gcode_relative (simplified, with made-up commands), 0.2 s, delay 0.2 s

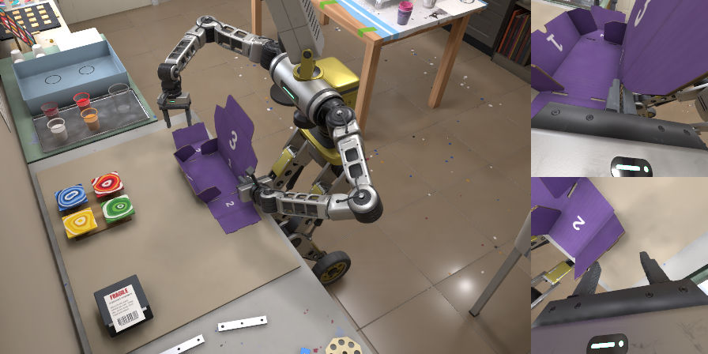R 436 -257 67, 2 20 -98, 86 -51 -9, 70. L 344 105 56, 1 -92 -39, -100 1 -3, 3. Base. Camera 783 1088 1196, -33 -61 -72, -88 47 0

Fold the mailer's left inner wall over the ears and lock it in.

T1 G91 G1 X0.0 Y6.0 Z-15.5 A-2.0 B0.5 C-0.5 S69.9
T2 G91 G1 X0.0 Y0.0 Z0.0 A0.0 B0.0 C0.0 S0.0
